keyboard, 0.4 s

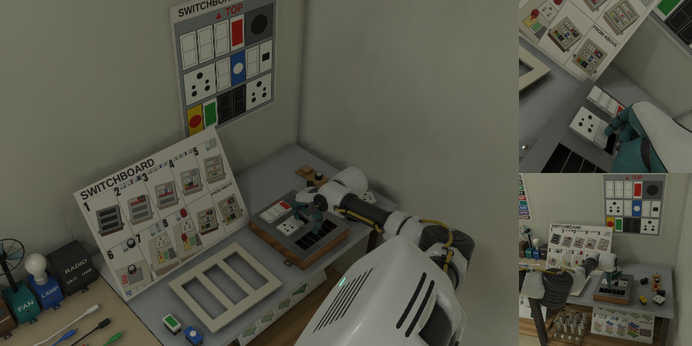R 129 977 1002, -1 100 1, -67 -2 74, 36, tips 15 12 124, 14 83 125, 7 44 74, -10 41 65, -21 39 59. Base. Camera 1051, 0 63 78, 100 0 0

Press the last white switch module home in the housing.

> r3 x1 index 1 -1 0 ring 0 -1 0
